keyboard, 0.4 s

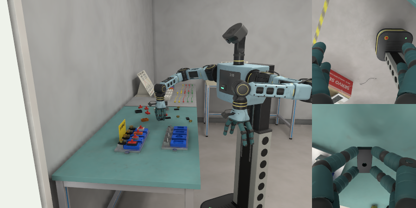R 19 544 1689, -1 100 0, -31 0 95, 18, tips 19 -15 130, 19 18 131, -19 17 131, -19 -17 131. L 354 421 1007, 0 100 0, -37 0 93, 112, tips 19 66 131, 19 -66 131, -19 -66 131, -19 66 131. Base. Camera 621, -1 25 97, 100 3 0

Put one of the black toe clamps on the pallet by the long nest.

R> d10 r28 s83 q39 x15
